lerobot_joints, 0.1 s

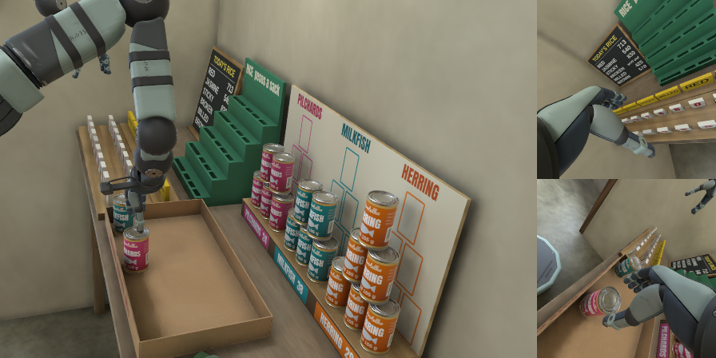R joints 126 12 -44 133 -64 -5 -100, 327 -265 129, 0 -1 -100, 45 89 -1, 64, tips 12 1 105, 17 77 105, 3 77 105, -11 78 103. L joints 144 29 42 110 48 -2 -15, 538 178 307, 0 0 -100, -100 0 0, 81, tips 13 10 103, 18 -89 104, 3 -89 105, -11 -90 102. Torso joints 778. Base. Camera -260 -990 669, 75 52 -42, 61 -79 11
{"right_j1.pos": 126.5, "right_j2.pos": 12.2, "right_j3.pos": -43.6, "right_j4.pos": 133.0, "right_j5.pos": -63.7, "right_j6.pos": -4.5, "right_j7.pos": -100.4, "right_grip.pos": 79, "right_thumb_x.pos": 12.5, "right_thumb_y.pos": 0.8, "right_thumb_z.pos": 104.7, "right_index_x.pos": 17.4, "right_index_y.pos": 77.5, "right_index_z.pos": 105.4, "right_middle_x.pos": 3.1, "right_middle_y.pos": 77.4, "right_middle_z.pos": 105.3, "right_ring_x.pos": -10.7, "right_ring_y.pos": 77.8, "right_ring_z.pos": 102.5, "left_j1.pos": 144.1, "left_j2.pos": 29.0, "left_j3.pos": 41.6, "left_j4.pos": 109.9, "left_j5.pos": 47.9, "left_j6.pos": -1.7, "left_j7.pos": -15.0, "left_grip.pos": 100, "left_thumb_x.pos": 12.6, "left_thumb_y.pos": 10.3, "left_thumb_z.pos": 103.3, "left_index_x.pos": 17.7, "left_index_y.pos": -89.0, "left_index_z.pos": 104.3, "left_middle_x.pos": 3.4, "left_middle_y.pos": -89.5, "left_middle_z.pos": 105.3, "left_ring_x.pos": -10.6, "left_ring_y.pos": -90.1, "left_ring_z.pos": 102.1, "t1.pos": 777.8, "forward.pos": 0.0, "left.pos": 0.0, "turn_left.pos": 0.0}

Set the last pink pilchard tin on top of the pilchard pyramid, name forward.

{"right_j1.pos": 124.7, "right_j2.pos": 12.6, "right_j3.pos": -41.9, "right_j4.pos": 132.9, "right_j5.pos": -63.4, "right_j6.pos": -2.5, "right_j7.pos": -100.9, "right_grip.pos": 80, "right_thumb_x.pos": 13.0, "right_thumb_y.pos": 0.7, "right_thumb_z.pos": 104.6, "right_index_x.pos": 17.1, "right_index_y.pos": 77.9, "right_index_z.pos": 105.4, "right_middle_x.pos": 3.4, "right_middle_y.pos": 77.7, "right_middle_z.pos": 105.3, "right_ring_x.pos": -10.6, "right_ring_y.pos": 78.0, "right_ring_z.pos": 102.5, "left_j1.pos": 144.1, "left_j2.pos": 29.1, "left_j3.pos": 41.6, "left_j4.pos": 110.0, "left_j5.pos": 47.9, "left_j6.pos": -1.7, "left_j7.pos": -15.0, "left_grip.pos": 100, "left_thumb_x.pos": 12.6, "left_thumb_y.pos": 10.3, "left_thumb_z.pos": 103.3, "left_index_x.pos": 17.8, "left_index_y.pos": -89.0, "left_index_z.pos": 104.3, "left_middle_x.pos": 3.4, "left_middle_y.pos": -89.5, "left_middle_z.pos": 105.3, "left_ring_x.pos": -10.6, "left_ring_y.pos": -90.1, "left_ring_z.pos": 102.1, "t1.pos": 777.9, "forward.pos": 0.1, "left.pos": 0.1, "turn_left.pos": 0.0}
